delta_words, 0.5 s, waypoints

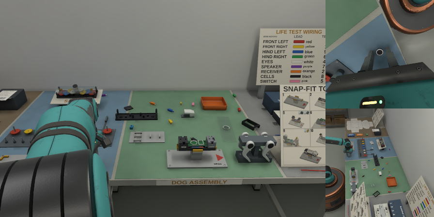R -249 599 658, 0 100 0, -29 0 -96, 34. Camera 616, 0 48 87, 100 0 0

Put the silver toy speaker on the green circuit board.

R right 0 tipaway 0 close 19
